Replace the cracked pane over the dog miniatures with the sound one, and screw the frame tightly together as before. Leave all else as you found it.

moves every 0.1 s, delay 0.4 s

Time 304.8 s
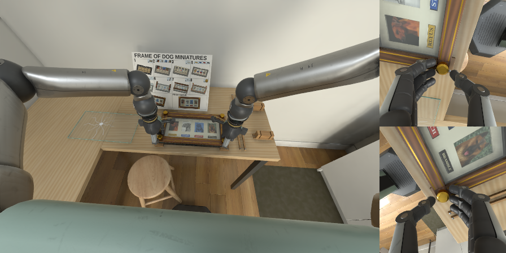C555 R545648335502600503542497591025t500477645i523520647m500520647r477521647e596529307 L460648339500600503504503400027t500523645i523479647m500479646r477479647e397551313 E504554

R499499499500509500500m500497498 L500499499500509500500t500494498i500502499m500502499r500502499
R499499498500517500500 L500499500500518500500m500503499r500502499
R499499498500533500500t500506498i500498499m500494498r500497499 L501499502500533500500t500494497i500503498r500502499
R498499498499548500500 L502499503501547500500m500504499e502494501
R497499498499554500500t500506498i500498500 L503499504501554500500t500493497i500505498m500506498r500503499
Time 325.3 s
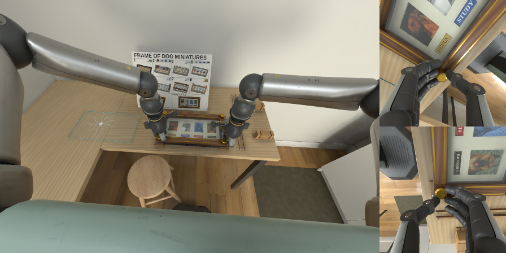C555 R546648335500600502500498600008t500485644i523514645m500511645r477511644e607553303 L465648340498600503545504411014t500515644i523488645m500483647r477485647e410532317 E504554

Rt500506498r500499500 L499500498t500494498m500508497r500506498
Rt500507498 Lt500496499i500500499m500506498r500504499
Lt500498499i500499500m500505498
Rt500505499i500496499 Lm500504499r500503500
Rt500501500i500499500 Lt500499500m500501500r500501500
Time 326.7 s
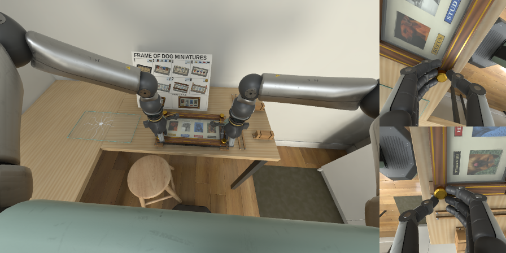C555 R546648336500600503500497600013t500482644i523515645m500513645r477513645e607553303 L465648340498600503529503404017t500516644i523488645m500482647r477482647e411531317 E504554

R500467489500491500500t500493500e499461495 L500467489500492500500m500494500
R500471483500485500500i500503500m500505500e502467492 L499470483500485500500m500497500
R499471480500482500500e504476491 L498471480500482500500
R498471478500481500500e505475489 L498472479500481500500
R498472478500481500500e502472488 L499472478500482500500i500499500
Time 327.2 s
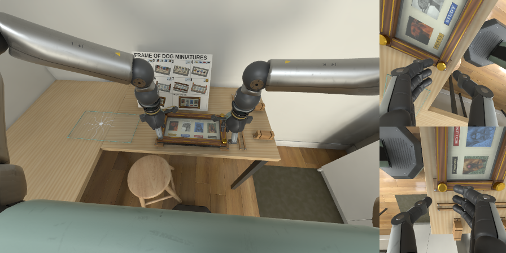C555 R545635334500600503497497600044t500467645i523531647m500530647r477530646e607541302 L465635338499600503532503405045t500531645i523471646m500469647r477469646e408524314 E504554

R499473478500482500500e503477488 L498473479500482500500
R499476481500484500500e504482489 L499476481499484500500
R499482485499488500500e504488492 L499482485499488501500
R500490492499494500500e501496497 L500490492500493501500
hold
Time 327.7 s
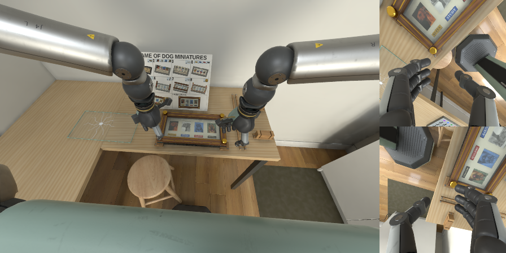C555 R544619323499600503463497593050t500465645i523533647m500533647r477532647e609524297 L464619327498600503562503421050t500534645i523467646m500467646r477467647e403515308 E504554

hold
R499500499500500500500
hold
hold
hold
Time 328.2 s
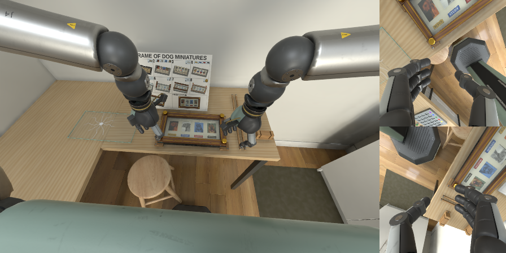C555 R544613318498600503450497587050t500465645i523533647m500533647r477532647e611519293 L464613323497600503573504432050t500534645i523467646m500467646r477467647e401511304 E504554

hold
hold
hold
hold
hold
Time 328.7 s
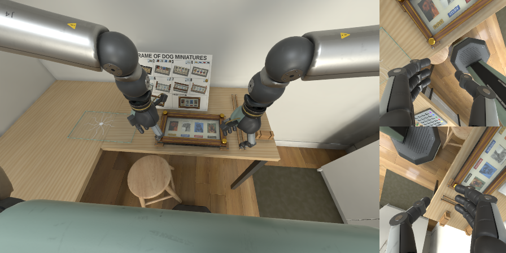C555 R544613318498600503450497586050t500465645i523533647m500533647r477532647e611519293 L464613322497600502573504432050t500534645i523467646m500467646r477467647e401511304 E504554

hold
hold
hold
hold
hold
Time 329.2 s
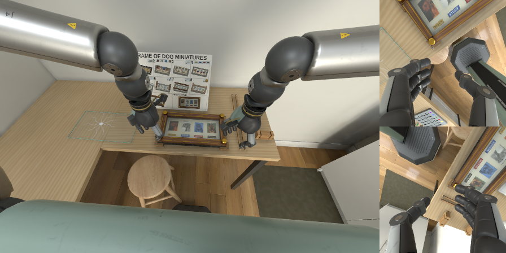C555 R544613318498600503450497586050t500465645i523533647m500533647r477532647e611519293 L464613323497600502573504432050t500534645i523467646m500467646r477467647e401511304 E504554

done
